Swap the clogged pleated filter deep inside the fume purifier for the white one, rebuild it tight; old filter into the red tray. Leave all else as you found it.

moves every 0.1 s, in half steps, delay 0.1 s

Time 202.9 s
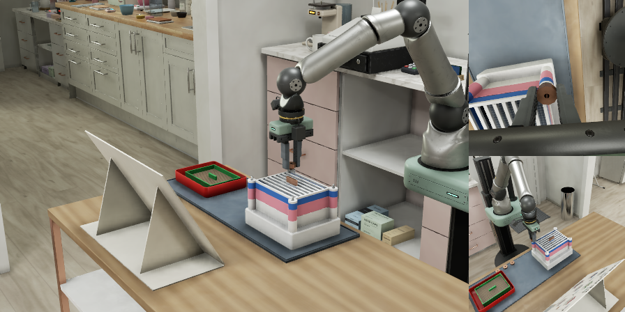C519 R534661679500600500591500540024e614567701

R500500500500614500500e512514464
R500500500500614500500
R500500500501606498500
R500500500501566498500
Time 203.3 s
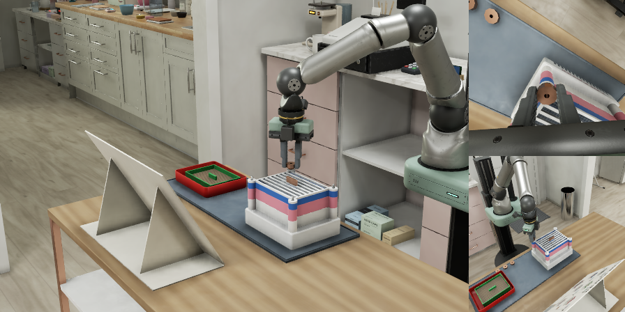C519 R534661679500600500590500457024e617569694

R500500500500522500500
hold
hold
R500500500500450500510
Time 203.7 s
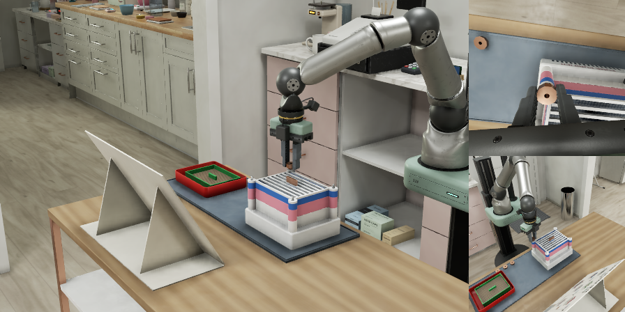C519 R534661679501600500574499433024e617570692

R500500500500400500509
R499500502500386500500
R500500500500384500500
R500500500500384500500
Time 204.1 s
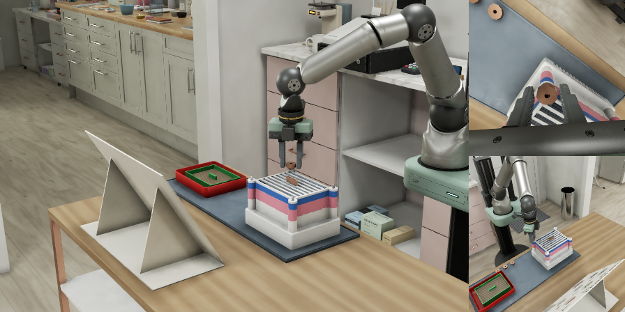C519 R534661679500600500599500485033e616568697

R500500500500384500500
R500500500500384500500
R500500500501384498500
R500498500501384498500
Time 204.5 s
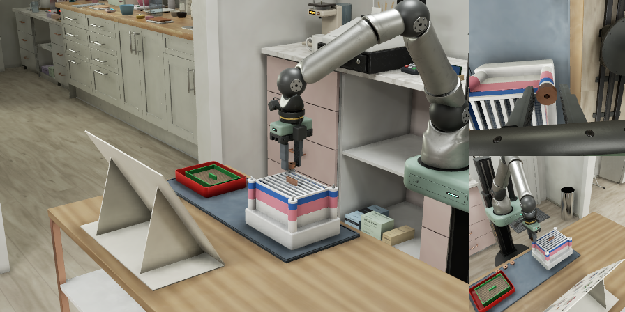C519 R534661679500600501574500567033e613566703

R500500500500384500500
R500500500500384500500
R500500500500384500500
R500500500498384499500
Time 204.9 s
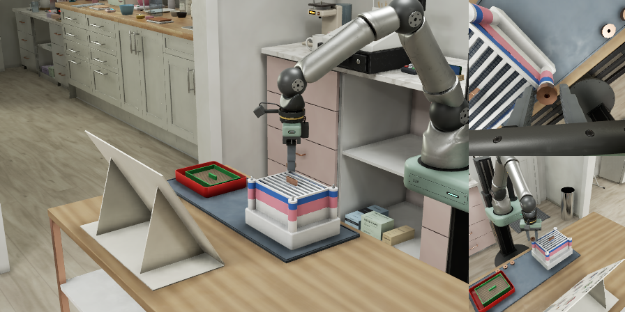C519 R534661679499600501495499600033e611565709

R500500500500384500500
R500500500500384500500
R500500500501384498500
R499500502500384500500
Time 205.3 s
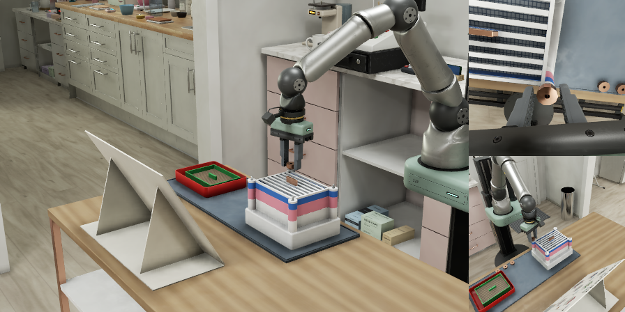C519 R534661679499600500420499559033e608564715

R500502500500384500500
R500500500500384500500
R500500500500384500500
R500500500500384500500
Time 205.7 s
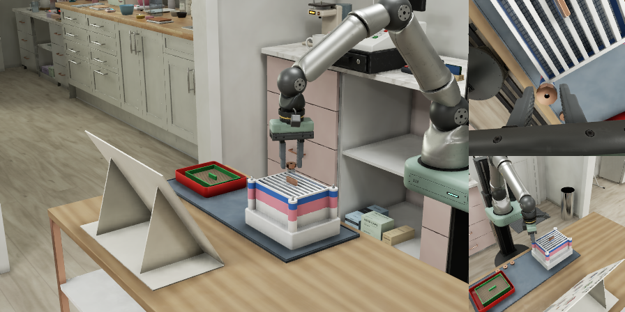C519 R534661679500600500403499475033e605564720

R500500500500384500500
R500500500498384499500e488504517
R500500500498384499500
R500500500500384500500
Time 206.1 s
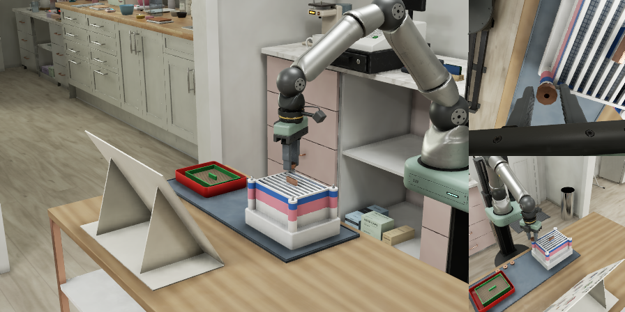C519 R534661679500600499458499409033e602565725

R500500500500392500500
R501500498500434500500
R500500500500486500467
R500500500500546500500
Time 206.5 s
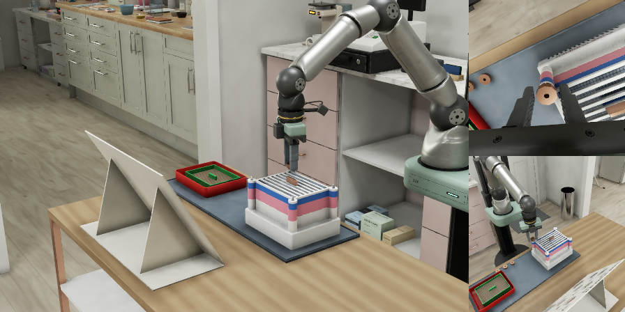C519 R534661679501600500529500404033e600566729

R500500500500594500500
R500500500500614500500
R500500500500616500500
R500500500500616500500
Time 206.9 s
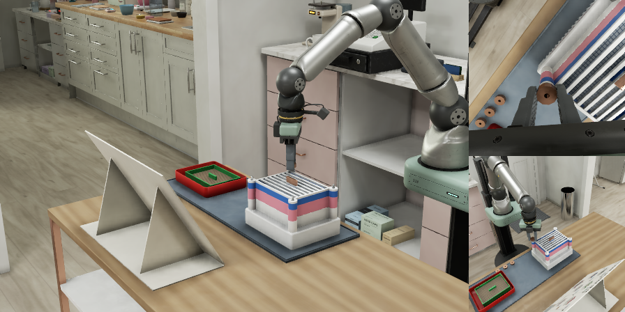C519 R534661679500600499472500404025e602565726

R500500500500616500500
R501500498502616501500
R500500500502616501500
R500500500500616500500
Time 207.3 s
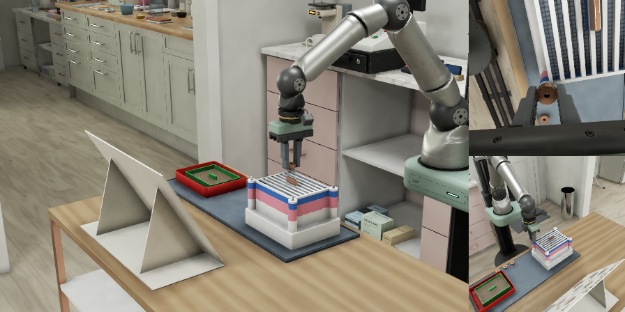C519 R534661679500600500408500460025e605564721

R500500500500616500500
R500500500500616500500
R498500499500616500500
R498500499500616500500
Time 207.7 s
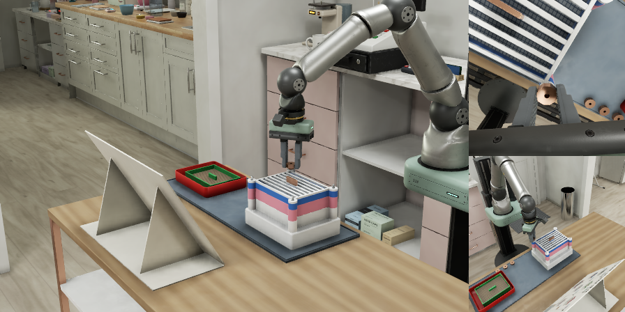C519 R534661679499600500411500546024e608564715

R498500499500616500500
R500500500500616500500
R500500500500618500500
R500500500500618500500
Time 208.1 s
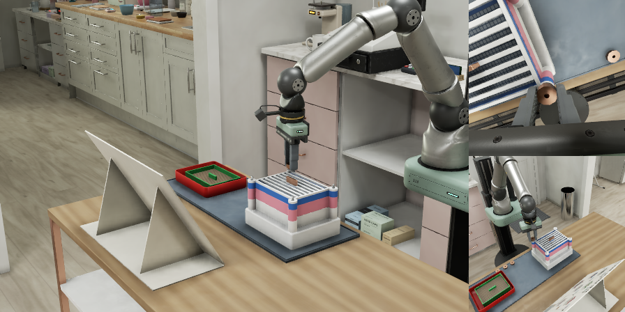C519 R534661679499600500479500598024e610565710

R500500500500616500500
R500500500500616500500
R500500500500616500500
R500500500500616500500
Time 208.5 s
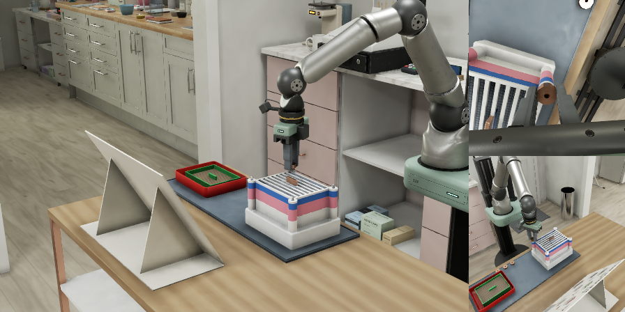C519 R534661679500600500563500578024e613566704

R500500500500616500500
R500500500500616500500
R500500500500616500500
R500500500500616500500e513516462
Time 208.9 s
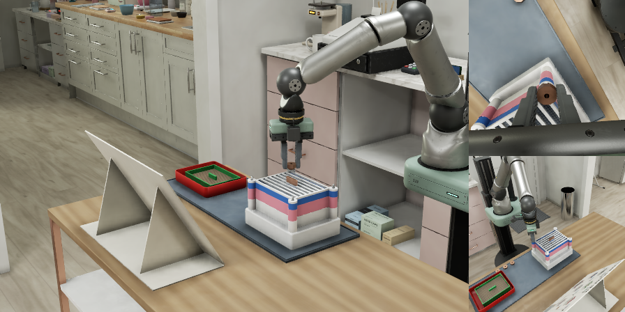C519 R534661679500600500600500500024e615568698

R500500500501608498500
R500500500501566498500
R500500500500522500500
hold
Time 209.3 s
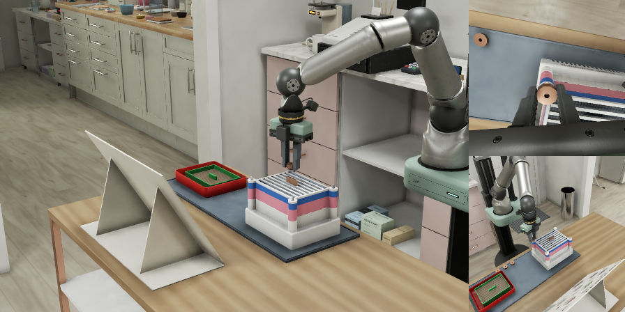C519 R534661679500600500575499434024e617570692

hold
R500500500500454500510
R500500500500406500509
R499500502500390500500
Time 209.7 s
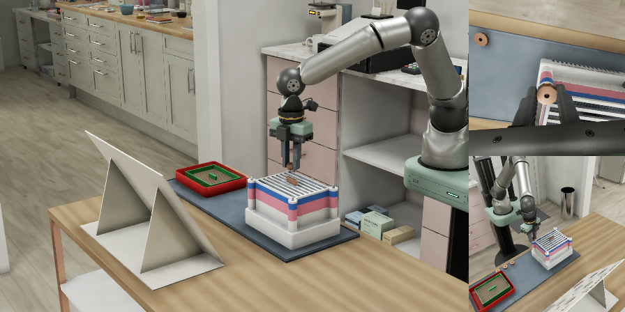C519 R534661679500600500583499444032e617570693

R500498500500390500500
R500500500500392500500
R500500500500390500500
R500500500500390500500
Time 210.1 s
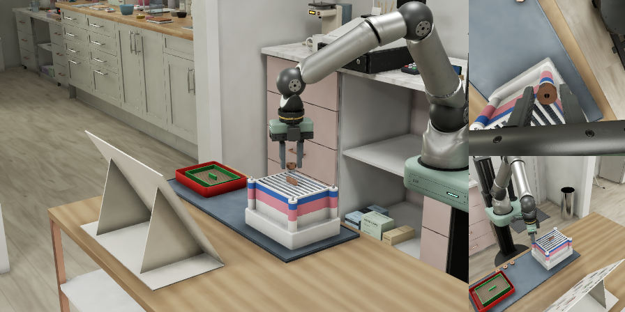C519 R534661679500600500597500523033e615567700

R500500500500390500500
R500500500500392500500
R500500500500390500500
R500500500500390500500
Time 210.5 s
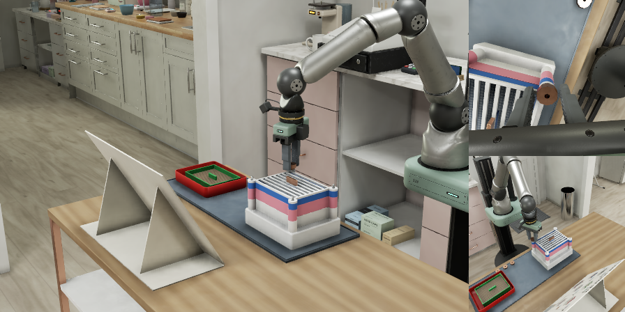C519 R534661679500600501548500588033e612565706

R500500500500390500500
R500500500500390500500
R500500500501390498500
R500500500501390498500
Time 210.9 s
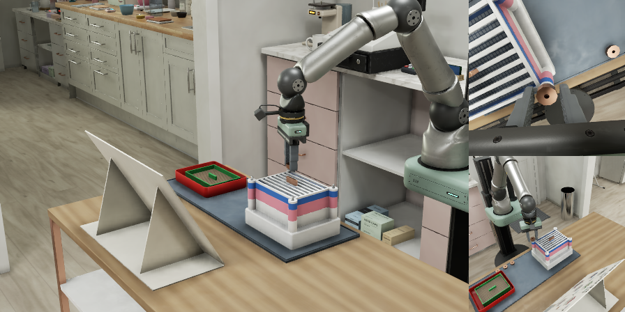C519 R534661679499600500466500594033e610564711

R500500500500390500500
R500500500500390500500
R500500500500390500500
R500500500500392500500
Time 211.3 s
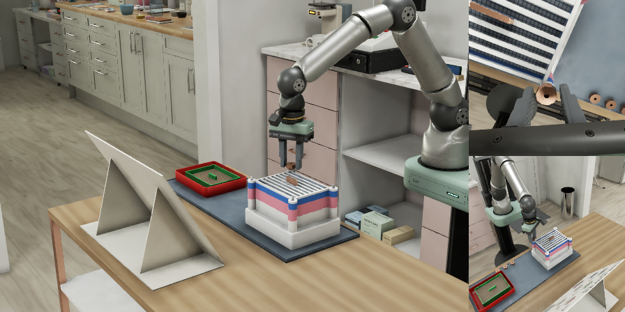C519 R534661679499600500407499538033e607564716

R500500500498392499500
R500500500498390499500
R500500500500390500500
R503500499500390500500
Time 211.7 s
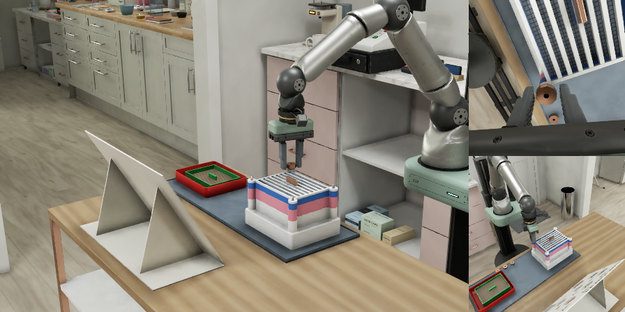C519 R534661679500600499410500457033e604565722

R500500500500390500500
R500500500500390500500
R500500500500390500500
R500500500498392499500e490504518
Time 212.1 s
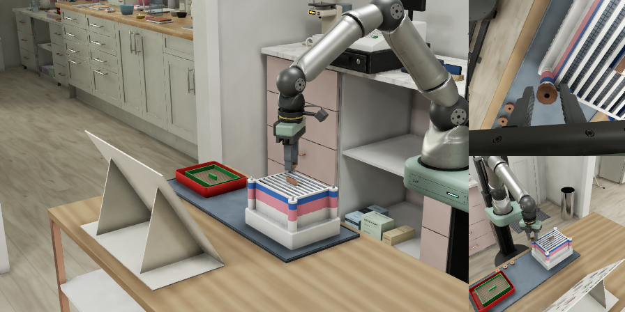C519 R534661679500600500472500404033e601565727

R500500500498398499500
R501500498500436500500
R499500502500486500467
R500500500500544500500
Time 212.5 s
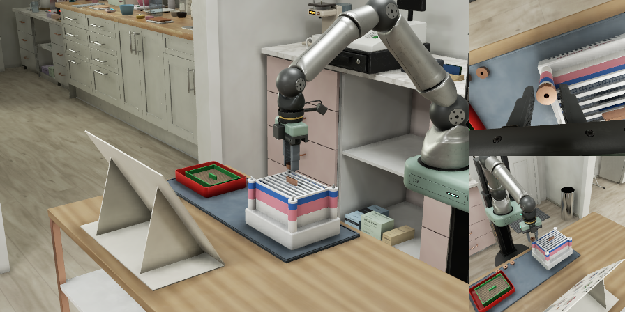C519 R534661679501600500539500408033e599567730

R500500500500588500500
R500500500500608500500
R500500500500610500500
R500500500500610500500
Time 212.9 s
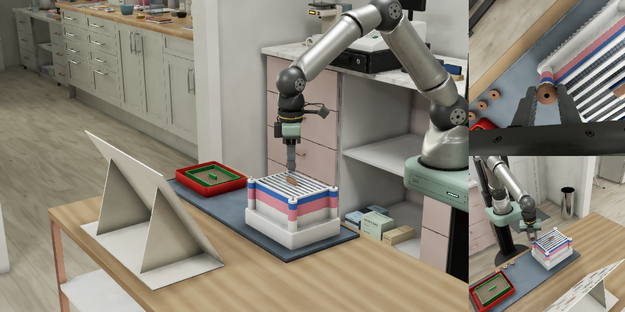C519 R534661679500600499486499401026e601565727

R500500500500610500500
R500500500500610500500
R500500500502610501500
R500500500502610501500
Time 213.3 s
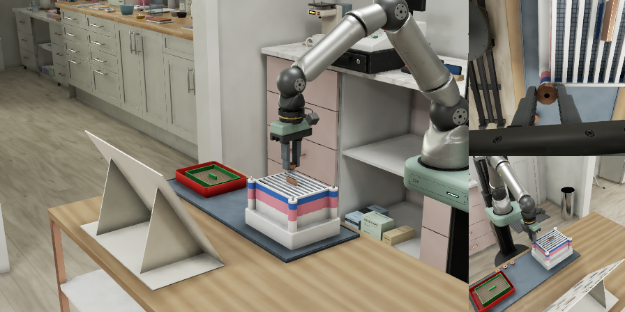C519 R534661679500600499417499444026e604564722

R500500500500610500500
R500500500500610500500
R500500500500610500500
R500500500500610500500
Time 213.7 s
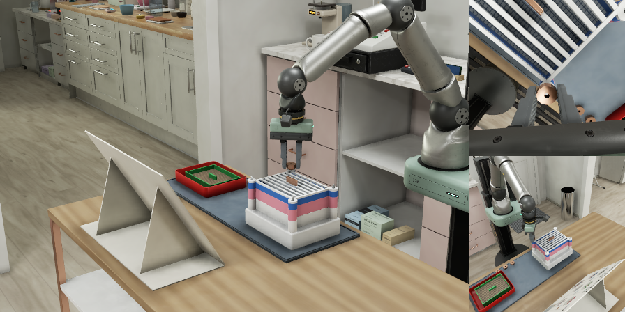C519 R534661679499600500403499524026e607564717

R498500499500610500500
R498500499500610500500
R498500499500610500500
R500500500500610500500
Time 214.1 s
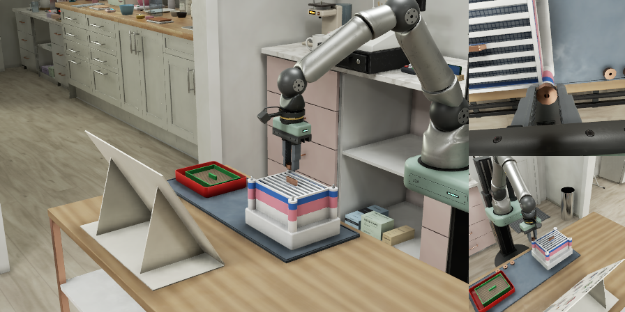C519 R534661679499600500453499588026e610564712

R500500500500610500500
R500500500500610500500
R500500500500610500500
R500500500500610500500
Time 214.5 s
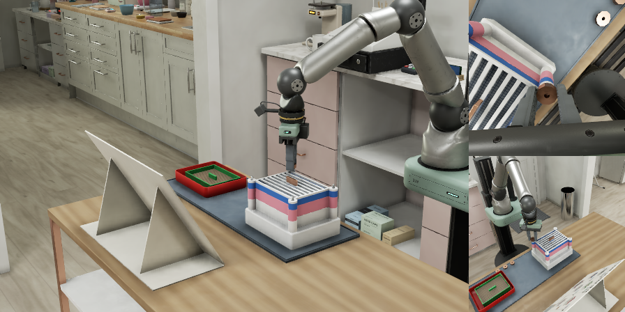C519 R534661679500600501534500594026e612565707

R500500500500610500500
R500500500500610500500
R500500500500610500500
R500500500502610501500
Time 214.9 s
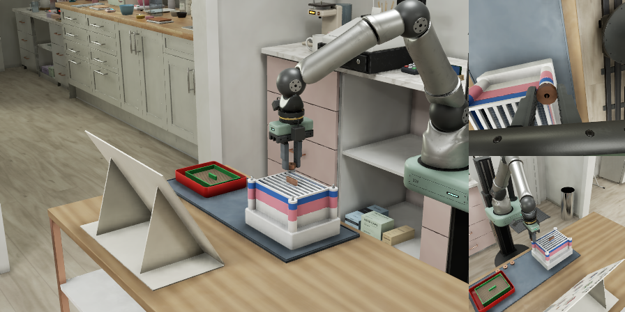C519 R534661679500600500593500537026e614567701

R500500500502610501500e512514464
R500500500500608500500
R500500500500600500500
R500500500500564500500
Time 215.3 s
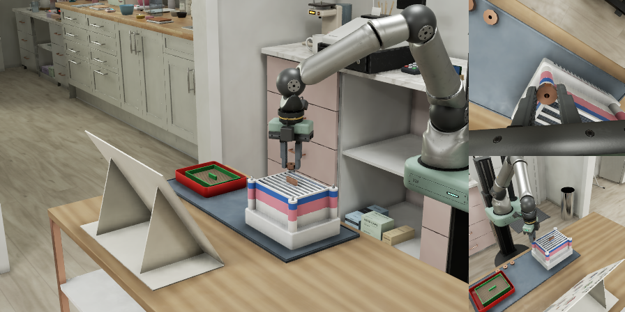C519 R534661679501600500590499456026e617569694

hold
hold
hold
R500500500500452500510
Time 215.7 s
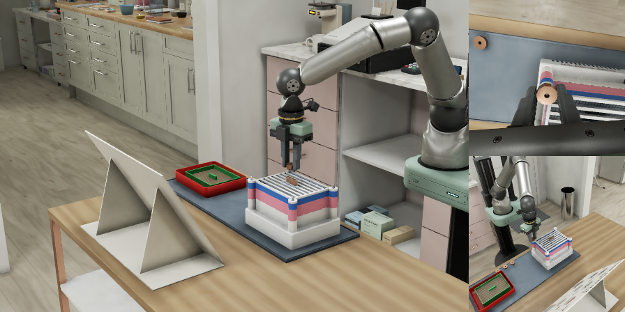C519 R534661679501600500574499433026e617570692

R500500500500404500507
R500500500500388500500
R500500500500386500500
R499500502500386500500
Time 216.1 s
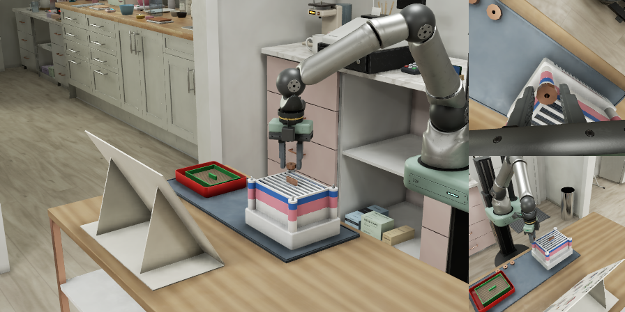C519 R534661679500600500599500483033e616568697

R500500500500386500500
R500500500500386500500
R500500500500388500500
R500500500500388500500
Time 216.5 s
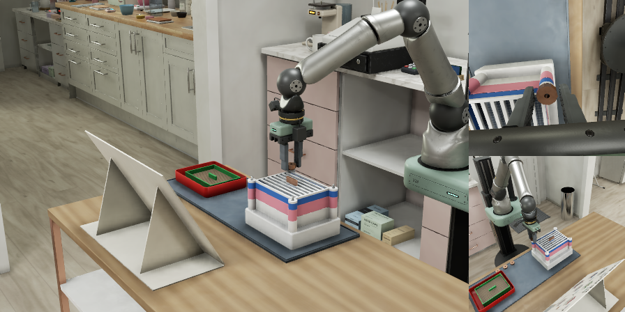C519 R534661679500600501576500565033e613566703

R500500500500386500500
R500500500501386498500
R499500502501388498500
R500500500500386500500
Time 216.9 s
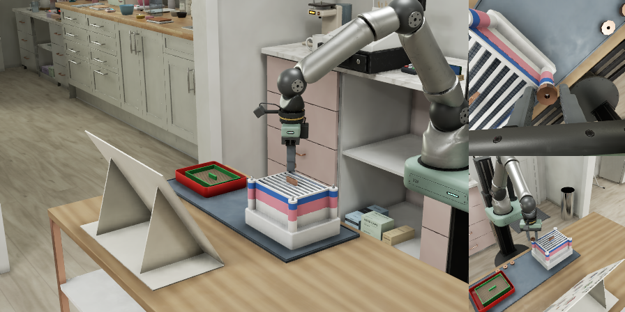C519 R534661679500600501500499600033e611565709

R500500500500386500500
R500500500500388500500
R500500500498386499500
R500500500498386499500
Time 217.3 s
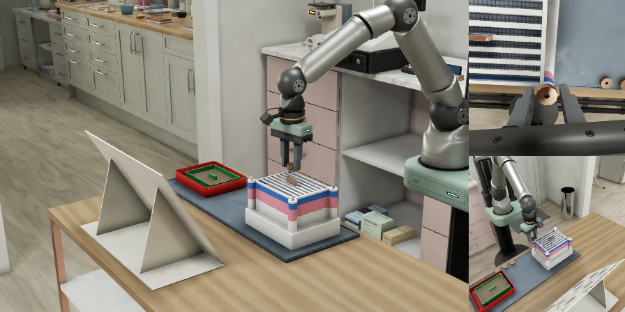C519 R534661679499600500424499565033e608564714

R500500500500394500500
R500500500500436500500
R500500500500478500467
hold
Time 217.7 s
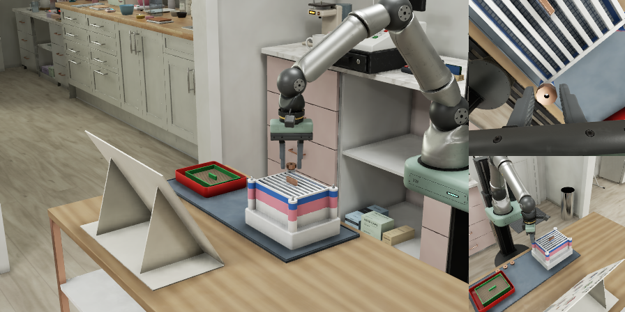C519 R534661679500600499400500500033e606564719

hold
hold
R500500500500508500500
R500500500500544500500
